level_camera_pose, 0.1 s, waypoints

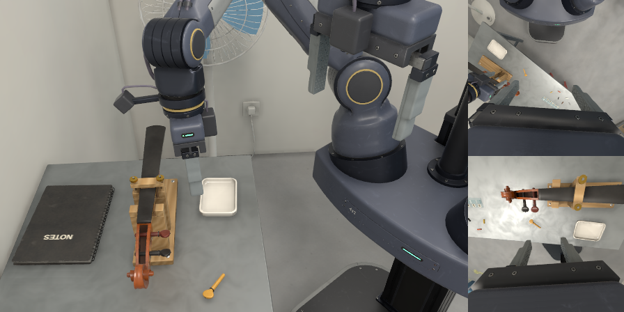R -70 486 539, 7 99 -15, -15 16 98, 60. L 135 267 416, 0 100 0, 63 0 -78, 110. Camera 687, -1 63 77, 100 1 0
R482621385507599485485516598060 L534567354500600500563500422110

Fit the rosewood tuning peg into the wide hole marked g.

R490615391500600499484501599060
